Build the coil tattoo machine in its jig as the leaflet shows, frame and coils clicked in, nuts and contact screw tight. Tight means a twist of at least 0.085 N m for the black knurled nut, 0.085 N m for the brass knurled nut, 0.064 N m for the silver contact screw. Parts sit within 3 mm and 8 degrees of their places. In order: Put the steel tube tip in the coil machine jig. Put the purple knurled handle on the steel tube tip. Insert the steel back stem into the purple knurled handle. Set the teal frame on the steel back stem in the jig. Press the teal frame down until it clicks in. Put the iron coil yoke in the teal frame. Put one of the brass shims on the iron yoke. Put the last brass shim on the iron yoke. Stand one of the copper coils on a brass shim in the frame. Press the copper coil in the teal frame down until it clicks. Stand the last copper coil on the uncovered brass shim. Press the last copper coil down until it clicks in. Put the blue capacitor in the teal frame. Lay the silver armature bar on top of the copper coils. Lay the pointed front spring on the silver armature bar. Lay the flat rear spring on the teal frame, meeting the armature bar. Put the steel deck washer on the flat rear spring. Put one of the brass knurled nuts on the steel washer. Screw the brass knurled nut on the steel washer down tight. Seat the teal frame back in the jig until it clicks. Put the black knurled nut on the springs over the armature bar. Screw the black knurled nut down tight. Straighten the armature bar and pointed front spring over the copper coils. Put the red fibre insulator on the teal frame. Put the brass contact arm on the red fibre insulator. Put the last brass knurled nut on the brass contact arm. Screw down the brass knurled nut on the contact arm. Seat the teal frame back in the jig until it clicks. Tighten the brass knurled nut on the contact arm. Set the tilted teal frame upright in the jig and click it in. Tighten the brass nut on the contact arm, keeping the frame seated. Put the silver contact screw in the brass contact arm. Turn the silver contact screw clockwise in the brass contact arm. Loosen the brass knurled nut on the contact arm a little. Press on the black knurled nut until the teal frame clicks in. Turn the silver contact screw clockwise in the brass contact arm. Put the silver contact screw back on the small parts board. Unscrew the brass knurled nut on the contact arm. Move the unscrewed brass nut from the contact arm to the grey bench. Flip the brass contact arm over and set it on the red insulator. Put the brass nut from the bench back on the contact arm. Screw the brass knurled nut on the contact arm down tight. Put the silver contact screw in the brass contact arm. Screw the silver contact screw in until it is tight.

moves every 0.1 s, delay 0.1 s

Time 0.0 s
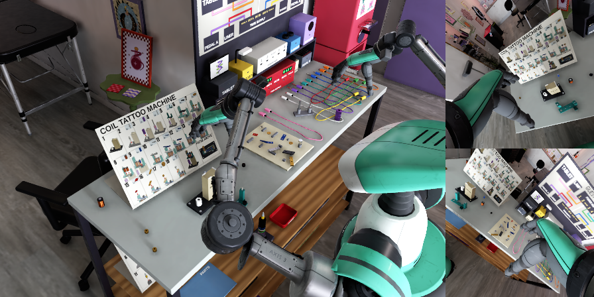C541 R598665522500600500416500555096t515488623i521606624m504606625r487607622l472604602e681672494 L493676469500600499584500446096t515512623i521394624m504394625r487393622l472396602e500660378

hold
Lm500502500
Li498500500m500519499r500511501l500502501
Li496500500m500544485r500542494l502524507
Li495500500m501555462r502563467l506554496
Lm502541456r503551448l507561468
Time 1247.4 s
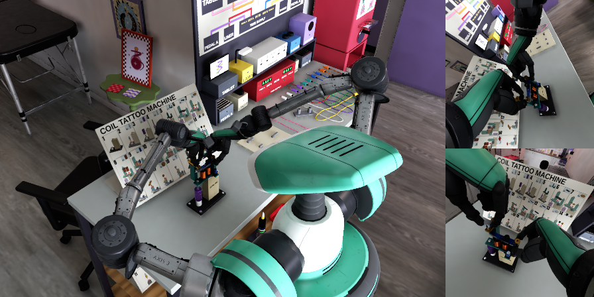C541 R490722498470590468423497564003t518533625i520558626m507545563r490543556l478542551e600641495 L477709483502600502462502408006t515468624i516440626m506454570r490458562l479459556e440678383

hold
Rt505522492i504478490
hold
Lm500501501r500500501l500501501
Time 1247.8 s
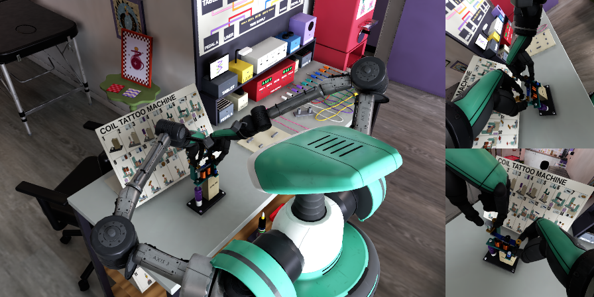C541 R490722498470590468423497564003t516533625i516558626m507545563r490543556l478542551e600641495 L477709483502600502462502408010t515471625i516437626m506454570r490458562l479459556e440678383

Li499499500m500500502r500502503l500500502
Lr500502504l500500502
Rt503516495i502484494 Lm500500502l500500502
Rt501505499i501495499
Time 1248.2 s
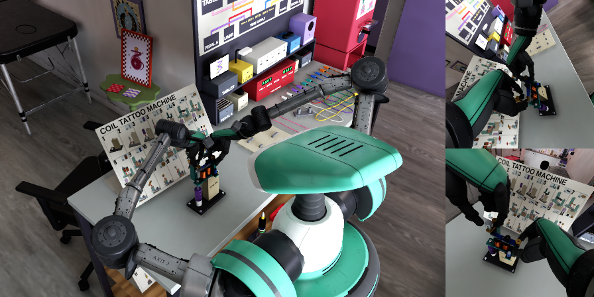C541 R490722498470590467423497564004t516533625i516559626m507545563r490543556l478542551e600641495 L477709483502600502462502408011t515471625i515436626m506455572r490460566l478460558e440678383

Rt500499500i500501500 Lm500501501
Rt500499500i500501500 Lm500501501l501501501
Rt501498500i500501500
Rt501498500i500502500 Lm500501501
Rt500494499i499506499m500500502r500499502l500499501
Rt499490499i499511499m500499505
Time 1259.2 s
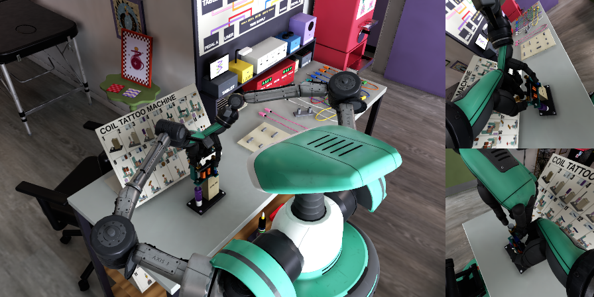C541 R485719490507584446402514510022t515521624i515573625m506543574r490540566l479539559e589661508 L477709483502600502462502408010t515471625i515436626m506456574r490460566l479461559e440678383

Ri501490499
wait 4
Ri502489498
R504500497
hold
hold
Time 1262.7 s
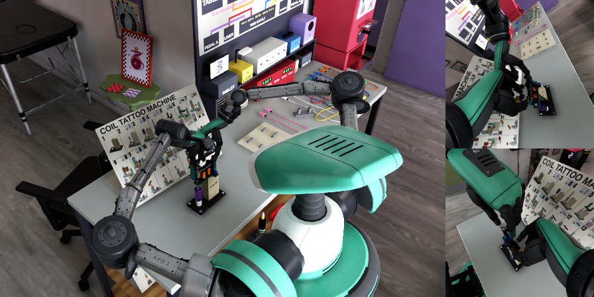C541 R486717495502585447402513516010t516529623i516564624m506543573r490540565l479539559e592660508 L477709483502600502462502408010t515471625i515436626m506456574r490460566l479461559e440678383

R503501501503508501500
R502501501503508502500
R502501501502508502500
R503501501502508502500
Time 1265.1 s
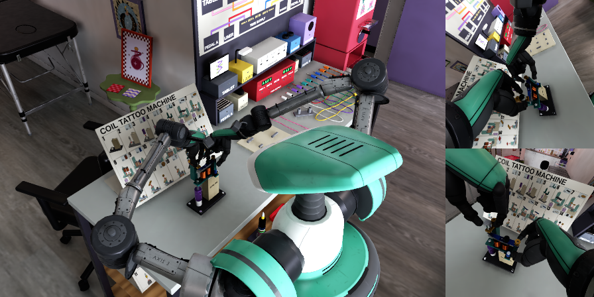C541 R490722498470590468423497564017t515524624i515569625m506544574r490540566l479539560e600643496 L477709483502600502462502408010t515471625i515436626m506456574r490460566l479461559e440678383

Rt500504500i500497500
Rt500506500i500495500
Ri500495500
Rt500505500i500495500
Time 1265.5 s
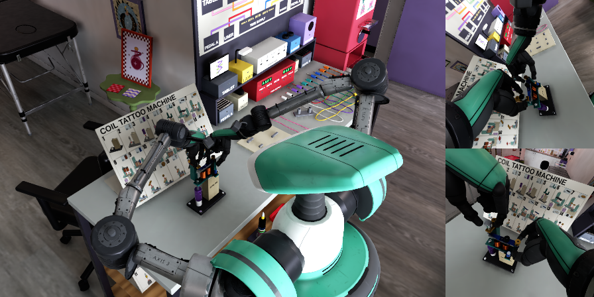C541 R490722498470590468423497564013t515527625i515567625m506543574r490540566l479539560e600643496 L477709483502600502462502408010t515471625i515436626m506456574r490460566l479461559e440678383

Rt500504500i501495500
Rt500505500i501495500
Rt500499500i501494500
Ri500495500
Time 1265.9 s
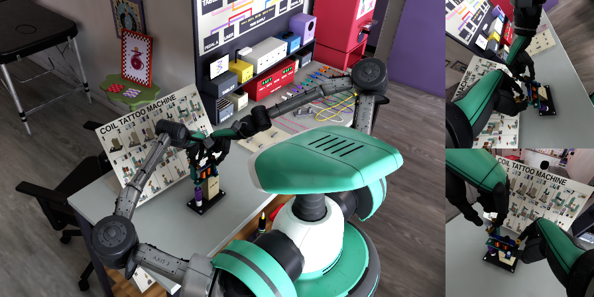C541 R490722498470590468423497564005t515532625i516560626m506543574r490540566l479539560e600643496 L477709483502600502462502408010t515471625i515436626m506456574r490460566l479461559e440678383

Rt500505499i500496499r500500499l500500499
R500500499t501511497i501493497m500500497r500500497l500500498
Rt501512497i502492497l501500497
Ri502491497m500500497r500500497
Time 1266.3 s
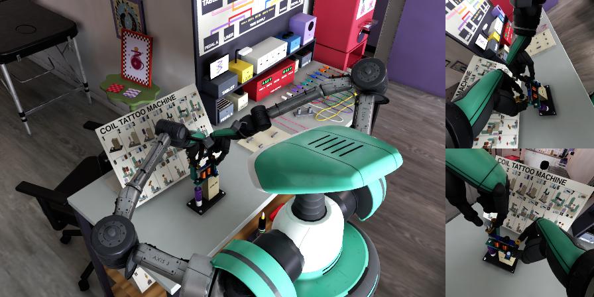C541 R490722498470590468423497564005t515531625i516559626m506544574r490540565l478539559e600643496 L477709483502600502462502408010t515471625i515436626m506456574r490460566l479461559e440678383

Rm500500497r500500497l501501497
Ri501491497m500500497r500500497
Rm500500497r500500497l500500498
Rm500500497r500500497l500500498
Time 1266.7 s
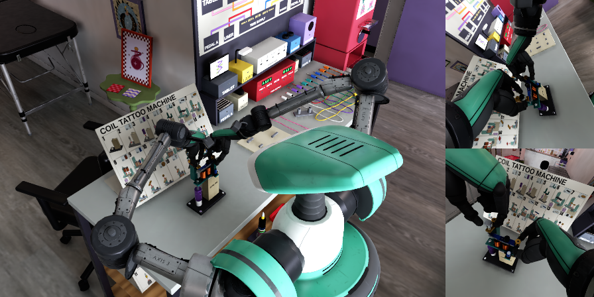C541 R490722498470590468423497564004t515532625i516559626m506544570r490540561l479540555e600643496 L477709483502600502462502408010t515471625i515436626m506456574r490460566l479461559e440678383

hold
Rm500500497r500501497l500501498
Rt501515496i502486495m500500497r500501499
Rt502521493i503480492r500501499
Rm500501498r499501499l500501499
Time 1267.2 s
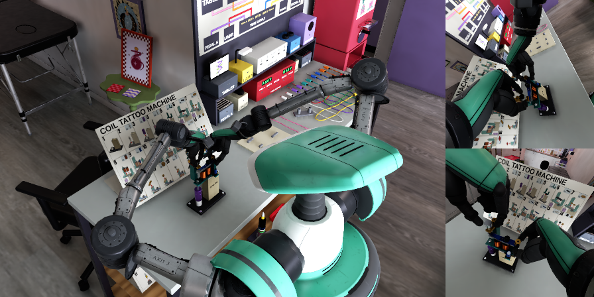C541 R490722498470590468423497564003t515533625i516558625m507544564r490541557l479541552e600643496 L477709483502600502462502408010t515471625i515436626m506456574r490460566l479461559e440678383

Rt502521493
Rr500501499l500501499
Rm500500499r500502499
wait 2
L500501500t500497500i500502500
hold
L500501500t500498500
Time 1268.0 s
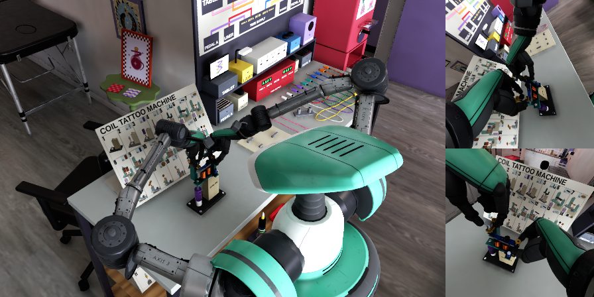C541 R490722498470590468423497564003t515533625i516558625m507545563r490543556l478542551e600643496 L477709483502600502462502408008t515470625i515437626m506457574r490460566l479461559e440678383

hold
hold
Lt500495500i501507500
hold
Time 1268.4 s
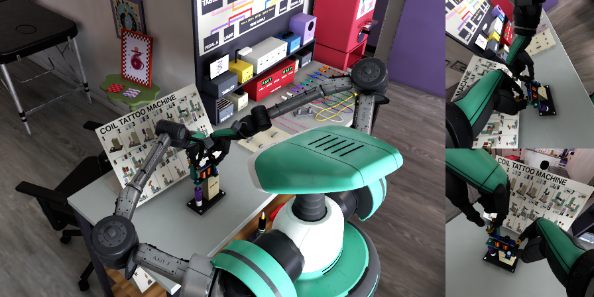C541 R490722498470590468423497564003t515533625i516558625m507545563r490543556l478542551e600643496 L477710483502600502462502408006t515469625i515438626m506457574r490460566l479461559e440678383

Lt500497500
Lt500495498i501507497
Lt501490497i502510496m500500497r500500497l500500498
Lt501488496i502511496
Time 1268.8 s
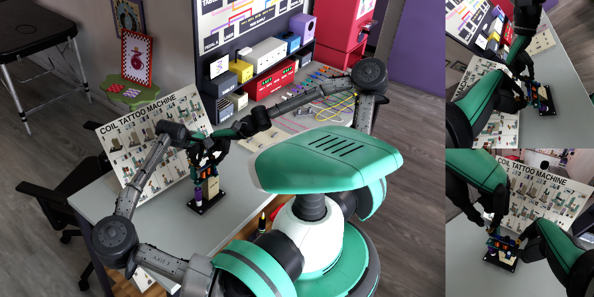C541 R490722498470590468423497564003t515533625i516558625m507545563r490543556l478542551e600643496 L477710483502600502462502408004t515468625i516442626m506457574r490460566l479461559e440678383

Lm500500497r500500497l501500497
Lt501488496m500500497r500500497
Lt501489497m500500497r500500497l501499498
Lm500500497r500500497l500500498
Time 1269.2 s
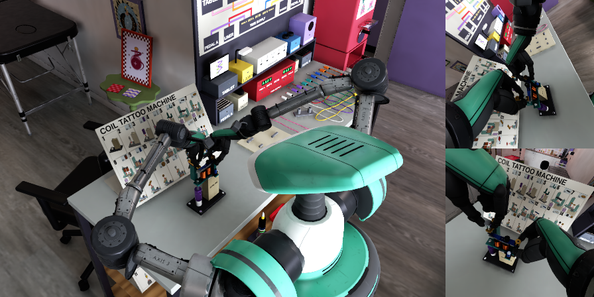C541 R490722498470590468423497564003t515533625i516558625m507545563r490543556l478542551e600643496 L477710483502600502462502408003t515467624i516441626m506456570r490460562l479460556e440678383

hold
Lm500500497r500499497l500500498
hold
hold
Lt502489497m500500497r500499498l500499498
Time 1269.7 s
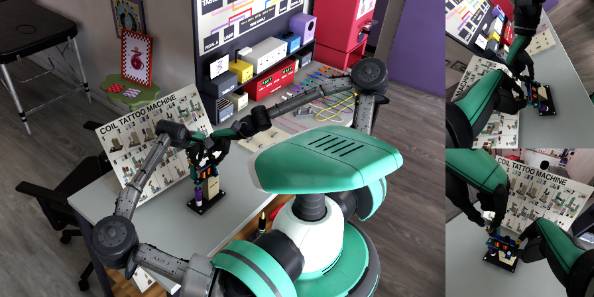C541 R490722498470590468423497564003t515533625i516558625m507545563r490543556l478542551e600643496 L477710483502600502462502408003t515467625i516441626m507456566r490460558l479460553e440678383

hold
L500499500
L500498500m500499499r500499499l500499499
hold
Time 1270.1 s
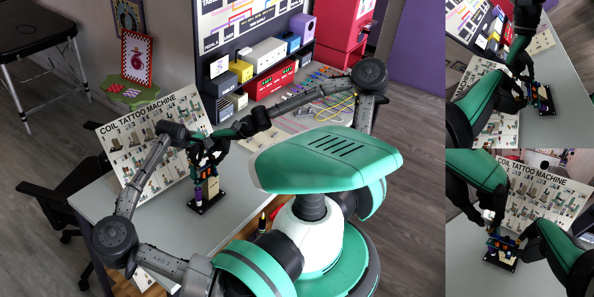C541 R490722498470590468423497564003t515533625i516558625m507545563r490543556l478542551e600643496 L477710483502600502462502408003t515467625i516441626m507456563r490459557l478459551e440678383

L500498499
Lr499498499
L500498500
hold
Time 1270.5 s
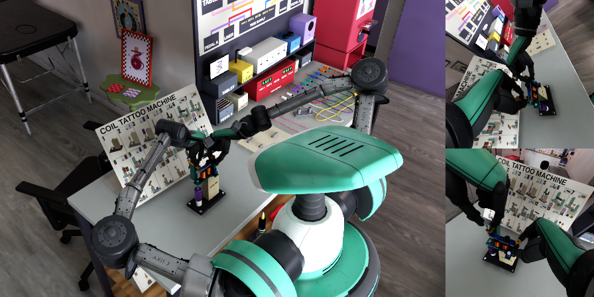C541 R490722498470590468423497564003t515533625i516558625m507545563r490543556l478542551e600643496 L477709483502600502462502408004t515467625i516441626m507455563r490457556l478458551e440678383

L500498500
hold
hold
hold
L500500500500501500500
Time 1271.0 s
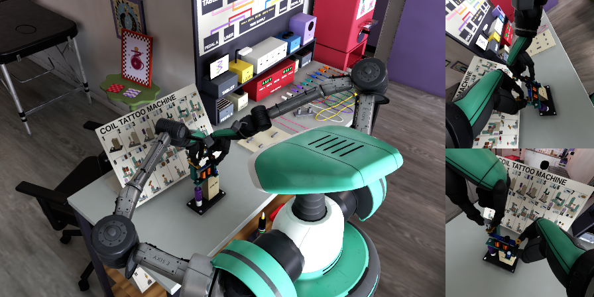C541 R490722498470590468423497564003t515533625i516558625m507545563r490543556l478542551e600643496 L477709483502600502462502408004t515467625i516441626m507455563r490457555l478458551e440678383

L500500500500503500500
L501500500500505500500
L500500499500505500500
Rt502522492 L500501499500505500500
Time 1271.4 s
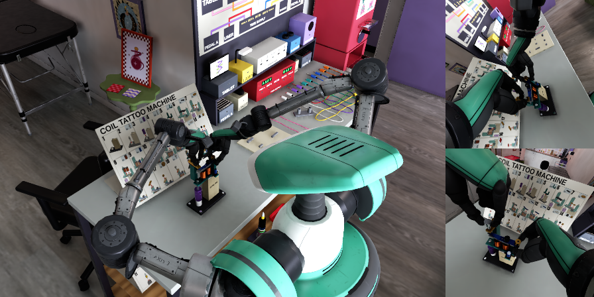C541 R490722498470590468423497564003t515533625i516558625m507545563r490543556l478542551e600643496 L477709483502600502458502409004t515467625i516441626m507455563r490457555l478458551e440678383

L500501500500505500500
L500500500500506500500
L500500500500506500500
L500500500500505500500
